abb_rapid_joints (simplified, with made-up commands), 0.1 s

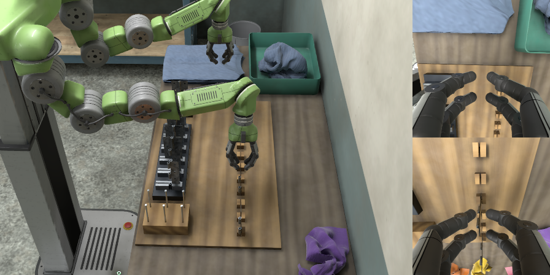R joints -10 36 47 14 29 -125 51, 652 -164 142, 0 -26 -97, 100 0 0, 14, tips 18 -15 147, 18 15 147, -18 15 147, -18 -15 146. L joints 14 12 82 18 118 145 -73, 567 333 217, 0 7 -100, 100 0 0, 15, tips 19 15 147, 18 -15 147, -18 -15 147, -18 15 146. Torso joints 755. Base. Camera 611 -1375 1369, -4 73 -68, 100 5 -2
T_ROB_R: MoveAbsJ [-9.7,36.3,47.0,14.5,28.6,-124.5,51.0], v10, fine, tool0;
T_ROB_R: g_MoveTo 14.0;
T_ROB_R: Set_thumb [18.5,-14.9,146.8];
T_ROB_R: Set_index [18.4,15.0,146.5];
T_ROB_R: Set_middle [-18.4,15.0,146.7];
T_ROB_R: Set_ring [-18.4,-15.4,146.5];
T_ROB_L: MoveAbsJ [13.8,12.3,82.0,18.4,118.1,145.2,-73.0], v10, fine, tool0;
T_ROB_L: g_MoveTo 14.8;
T_ROB_L: Set_thumb [18.6,15.3,146.8];
T_ROB_L: Set_index [18.4,-15.5,146.9];
T_ROB_L: Set_middle [-18.4,-14.6,146.5];
T_ROB_L: Set_ring [-18.4,15.2,146.3];
Set_torso [754.8];
Set_base [0.0,0.0,0.0];

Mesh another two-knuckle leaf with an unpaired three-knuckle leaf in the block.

T_ROB_R: MoveAbsJ [-9.7,35.8,42.2,16.1,25.4,-118.7,48.6], v300, fine, tool0;
T_ROB_R: g_MoveTo 14.3;
T_ROB_R: Set_thumb [18.4,-15.0,146.5];
T_ROB_R: Set_index [18.4,14.9,146.4];
T_ROB_R: Set_middle [-18.4,14.8,146.7];
T_ROB_R: Set_ring [-18.4,-15.1,146.2];
T_ROB_L: MoveAbsJ [13.8,12.1,82.2,18.5,118.1,145.3,-73.1], v10, fine, tool0;
T_ROB_L: Set_thumb [18.6,15.6,146.8];
T_ROB_L: Set_index [18.4,-15.4,147.0];
T_ROB_L: Set_middle [-18.4,-14.9,147.2];
T_ROB_L: Set_ring [-18.4,15.3,146.3];
Set_base [0.0,0.1,0.0];
